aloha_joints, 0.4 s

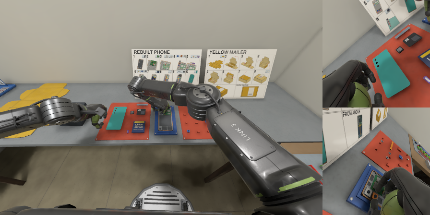R joints 88 -15 -106 45 -100 110 -34, 520 18 10, -1 -2 -100, 3 -100 2, 8, tips 18 30 107, 18 62 109, 7 43 69, -10 41 62, -22 40 55. L joints 111 79 -117 136 54 -66 68, 402 290 62, 0 0 -100, -100 -4 0, 13, tips 17 -27 107, 17 -67 108, 6 -43 74, -10 -40 66, -21 -39 60. Torso joints 322. Base. Camera 102 5 487, 69 2 -73, 3 -100 0
[1.935, 1.381, -2.037, 2.368, 0.941, -1.144, 1.185, 0.14, 0.017, -0.027, 0.107, 0.017, -0.067, 0.108, 0.006, -0.043, 0.074, -0.010, -0.040, 0.066, -0.021, -0.039, 0.060, 1.542, -0.269, -1.843, 0.790, -1.751, 1.928, -0.588, 0.08, 0.018, 0.030, 0.107, 0.018, 0.062, 0.109, 0.007, 0.043, 0.069, -0.010, 0.041, 0.062, -0.022, 0.040, 0.055, 0.322, 0.000, 0.000, 0.000]

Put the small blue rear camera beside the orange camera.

[1.935, 1.381, -2.037, 2.368, 0.941, -1.144, 1.185, 0.14, 0.017, -0.027, 0.107, 0.018, -0.067, 0.108, 0.006, -0.043, 0.074, -0.010, -0.040, 0.066, -0.021, -0.039, 0.060, 1.546, -0.266, -1.841, 0.800, -1.748, 1.931, -0.583, 0.08, 0.018, 0.031, 0.106, 0.018, 0.063, 0.108, 0.007, 0.043, 0.073, -0.010, 0.041, 0.065, -0.022, 0.040, 0.057, 0.322, 0.000, 0.000, 0.000]
